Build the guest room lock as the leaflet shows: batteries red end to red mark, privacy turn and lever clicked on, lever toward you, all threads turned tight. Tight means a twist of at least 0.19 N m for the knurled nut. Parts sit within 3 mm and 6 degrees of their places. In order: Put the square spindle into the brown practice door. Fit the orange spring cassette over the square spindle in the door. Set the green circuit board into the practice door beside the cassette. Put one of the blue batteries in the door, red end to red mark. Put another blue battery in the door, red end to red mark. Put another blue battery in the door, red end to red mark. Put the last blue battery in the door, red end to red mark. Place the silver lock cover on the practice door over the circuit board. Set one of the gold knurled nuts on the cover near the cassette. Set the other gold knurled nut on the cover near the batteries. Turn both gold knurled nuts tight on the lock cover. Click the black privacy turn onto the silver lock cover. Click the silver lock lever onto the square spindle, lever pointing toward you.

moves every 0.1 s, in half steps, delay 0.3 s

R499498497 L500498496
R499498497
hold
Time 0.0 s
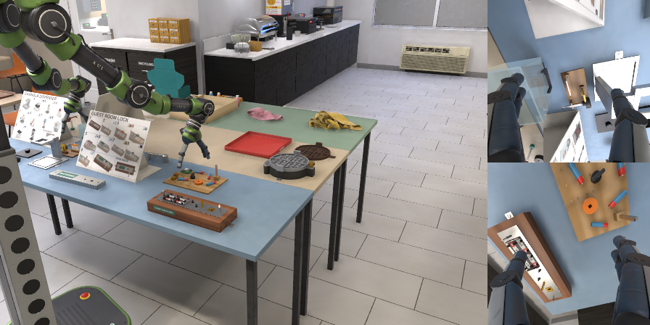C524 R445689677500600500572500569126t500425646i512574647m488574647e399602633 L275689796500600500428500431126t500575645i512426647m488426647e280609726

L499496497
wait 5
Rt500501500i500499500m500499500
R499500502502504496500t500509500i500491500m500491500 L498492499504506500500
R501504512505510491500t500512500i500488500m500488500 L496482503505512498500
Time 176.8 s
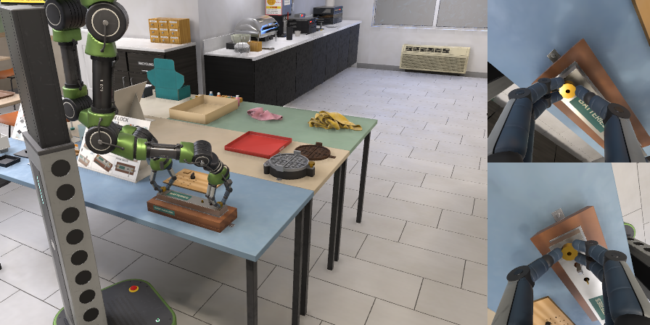C524 R475708614499600500422499437015t500483645i512514646m488515646e380628589 L415708650499600501597501526015t500517644i512485645m488485646e325630685

R498500499500398500500t500495500i500507500m500506500 L499498502500398500500i500496500
R499498502500376500500t500495500i500507500m500506500 L499500502501376498500
R499498502502362501500 L499500502501362498500
R501496503502354501500t500499500 L499498502503354499500t500501500i500499500m500497500
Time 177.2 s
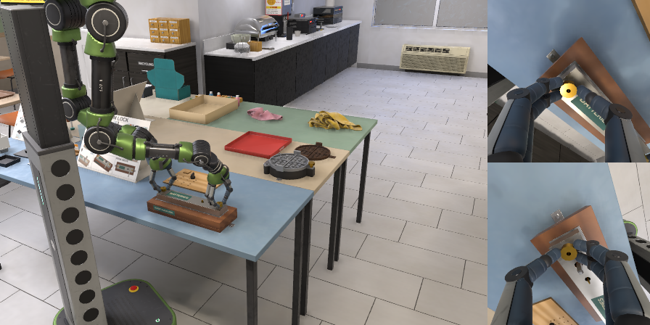C524 R475708614500600499423499436020t500479645i512516646m488517647e380628590 L415708649500600500596500528021t500520645i512482646m488483646e325630685

R499498502502350501500 L499498502502352501500i500498500m500497500
R497498501502350501500 L497498501502350501500t500502500m500497500
R496498500501372503500t500506500i500496500m500495500 L497498501502372501500t500496501i500503501m500504501
R496498500500418504500t500509501 L497498501501420503500i500503501m500504501
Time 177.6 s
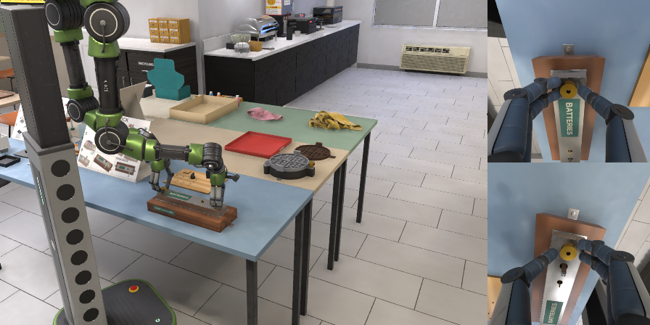C524 R475708614500600498479499402031t500475645i512522646m488523647e390630592 L415708650500600499559500581025t500522645i512480646m488481646e335630679

Rt500504500i500496500m500495500 L495498502501464503500t500496500m500504500
R496498500499490502500t500499500i500496500m500495500 Lt500495500i500505500m500504500
R496498500500522500500t500502499i500499500m500499500 L496498500500522500500t500496499i500503500m500503499
R498498499500570500500t500506498i500498499m500497499 L498498499500570500500t500492497i500506498m500506498
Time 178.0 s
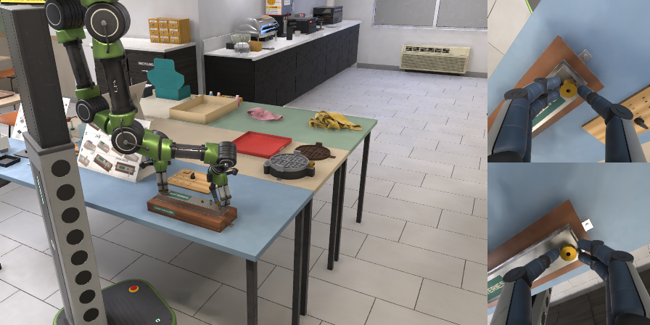C524 R476708614501600500560499420024t500479645i512520646m488520647e402630593 L415708650501600500477500597023t500521646i512480646m488481647e346629674

R498498499500614500500t500511497i500495498m500494498 L501500498500614500500t500488495i500509497m500509497
R498498499500638500500t500512496i500493498m500493497 L500500500500638500500t500487495
R500498500501648498500t500512496i500494498m500493498 L498498499500648500500t500487495i500508497m500508497
R501498498501650498500t500512495m500494497 L499498497501650498500
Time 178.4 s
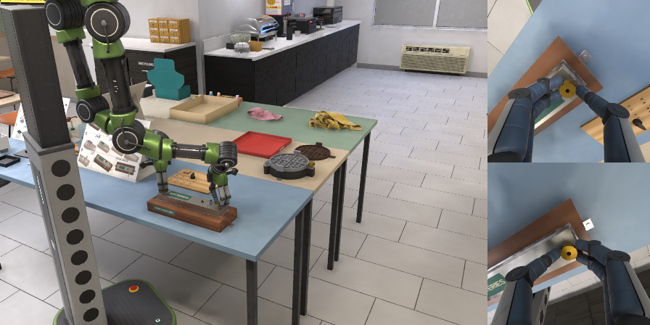C524 R475708614500600500553500415020t500481645i512518646m488517647e401630593 L415708650500600500487500599017t500518646i512483647m488484646e345629674

R501498498501644498500i500495498m500494498 L499498497501644498500m500508497
R499496497502630496500 L499498497501630498500
R499496497500616496500t500511496 L498498499501616498500
R499496497500588496500t500506498i500497499m500497499 L498498499500588496500t500494498i500504499m500504499
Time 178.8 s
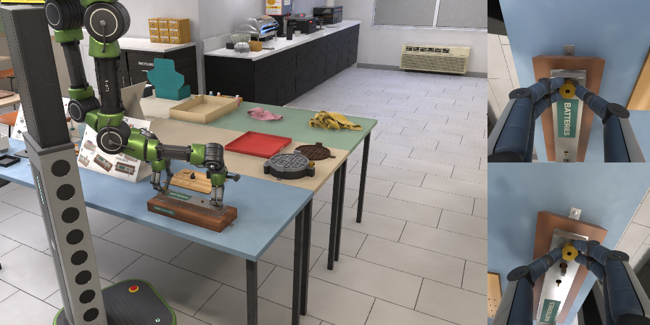C524 R475708615499600499472499404015t500483645i512515645m488515646e388629592 L415708650499600500564501577015t500517645i512485646m488485646e333630681

Rt500501500i500500501m500500499 L498498499500552496500t500501500i500501500m500501500
R499496497499502497500t500498500i500502500m500501500 L498498499499504497500t500502500i500499500m500499500
R498498499499456497500t500497500i500503500m500503500 L498498499498456499500t500503500i500497500m500497500
R500498500500422500500t500497499i500504499m500504500 L498498499498420499500t500503500i500496500m500496500
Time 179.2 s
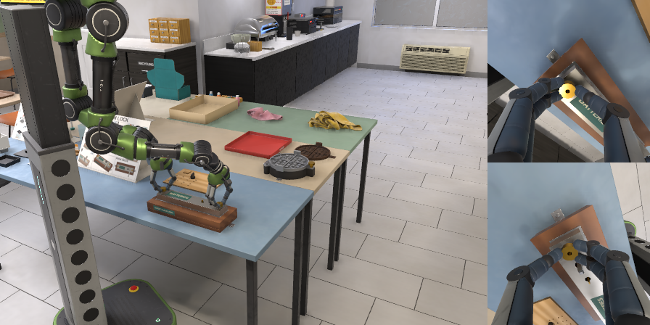C524 R476708614499600500417499444015t500483644i512515645m488515646e380628589 L415708650499600501599501517015t500517645i512485646m488485646e325630685

R500500500500394500500t500498500i500504500 L500498500500394500500t500504500i500494500m500494500
R500498500500372500500t500498500 L499500502500374500500t500505500i500495500m500495500
R499498502503358499500t500499500 L499498502501360498500t500504500m500496500
R499498502503352499500 L497498501503352499500t500502500
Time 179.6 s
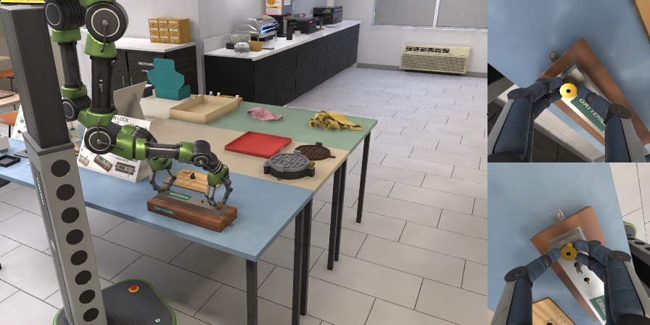C524 R475708614500600499425499434022t500479645i512518645m488518646e380628590 L415708649500600500595500530021t500520645i512482646m488483646e326630685

R497498501502350501500i500501500m500502500 L498498499502350501500
R497498501501350503500t500499501i500502501m500501501 L498498499502350501500
R497496501501382503500t500503501i500498501m500497501 L497498501502382501500t500495500i500504500m500504500
R497496501501430503500m500497501 L496498503501430503500
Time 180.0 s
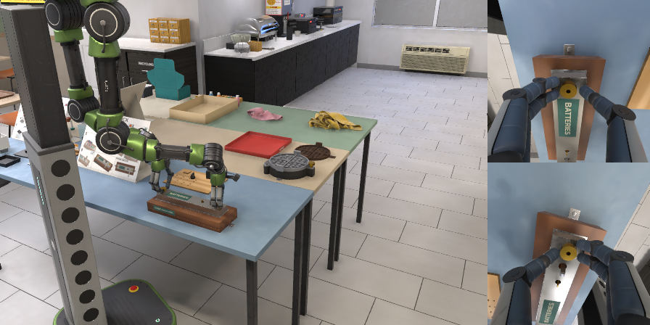C524 R475708614501600499494499400025t500478645i512520645m488520646e391630592 L415708650501600499546500589030t500525645i512477646m488478646e336630679

Rt500504500i500496500m500496500 Li500504500
Rt500505500i500496500m500496500 Lt500495500i500504500m500504500
R496498498499530502500t500502500i500499500m500499500 L496498498500530500500t500495500i500504500m500504500
R498500499498580499500t500506498i500497499m500496499 L498498499500578500500t500498500i500501500m500501500
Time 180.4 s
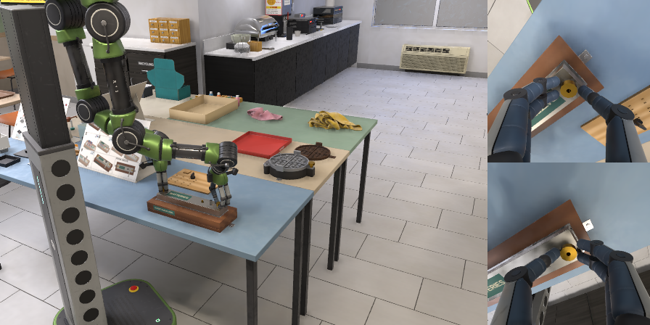C524 R475708614501600500561500421023t500479645i512520646m488519647e402630593 L415708650501600500477500597025t500522645i512479646m488480646e346629673

R500500500500620500500t500510496i500494498m500493497 L501500498500622500500t500494498i500504499m500504499
R500498500500642500500t500511495m500493497 L500500500500642500500t500489495i500507497m500507497
R500498500501648498500t500511495i500494497m500493497 L498498499501648498500t500488495i500508497m500508497
R501496498501650498500i500494498 L498498499501650498500t500488495i500509497m500509497
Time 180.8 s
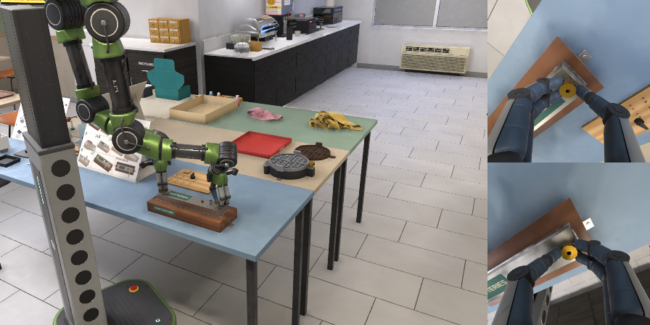C524 R475708614500600500550500413019t500481646i512517646m488517647e401630593 L415708650500600500489500599018t500519646i512483646m488483646e344629674

R501496498501642498500t500510496 L499496497501642498500
R499496497502628496500 L498496499501626498500
R499496497500612496500t500509497i500495498m500494498 L498496499499612497500t500490496i500507498m500507498
R501496498500580496500t500504499i500498499m500497499 L498496499499580497500t500495498i500503499m500503499
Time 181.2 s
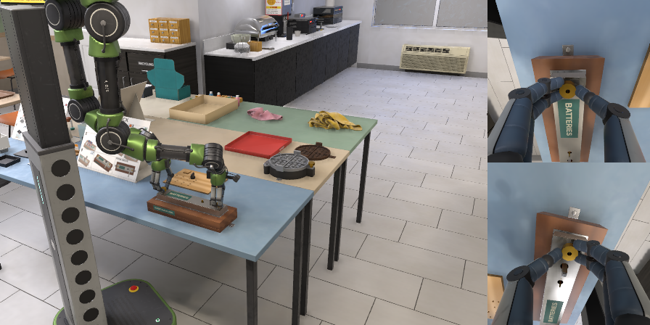C524 R475708615499600499469499405015t500483644i512515645m488515646e387629592 L415708650499600500568501574015t500517645i512485646m488485646e333630681

Rt500499500i500501500m500501500 Lt500501500i500499500m500499500
R498496499499492497500t500498500i500502500m500502500 L498498499499492497500t500502500i500498500m500498500
R498496499499448497500t500497500i500503500m500503500 L498498499499446497500t500503500i500497500m500497500
R498498499501416498500t500497500i500504500m500503500 L498498499499414497500t500503500i500496500m500496500
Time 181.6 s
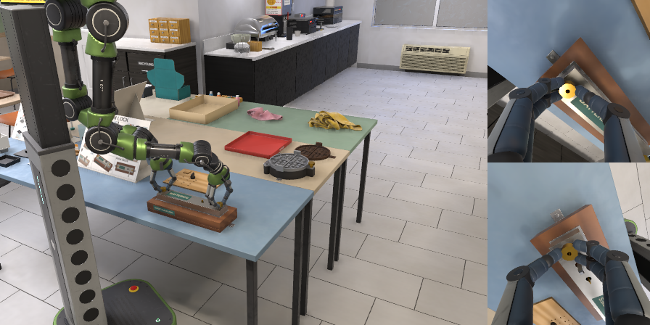C524 R475708614499600500416499446016t500482644i512515645m488515646e380628589 L415708650499600501599501515015t500517645i512485646m488484646e325630686

R500500500500390500500 L499500502500390500500t500503500
R499500502500370500500 L499500502500370500500
R501498503501356498500 L500498500500358500500
R499498502502350501500 L498498499501352498500t500501500i500498500m500498500
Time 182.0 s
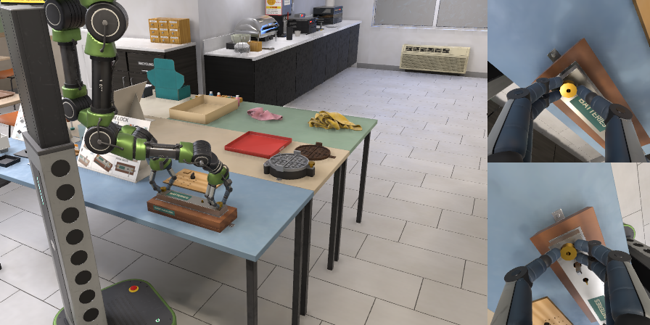C524 R475708614500600499423499437021t500479645i512517645m488517646e381628590 L415708649500600500596500527021t500520645i512482646m488482646e326630685

R498498499502350501500i500502500m500503500 L497498501502350501500t500501500i500498500
R497498501501354503500t500501501i500500501m500499501 L497498501502352501500t500499501i500501501m500501501
R497496501501390503500t500503501i500497501m500497501 L497498501501390503500t500496501i500504501m500504501
Rt500504501i500497501 Lm500504500
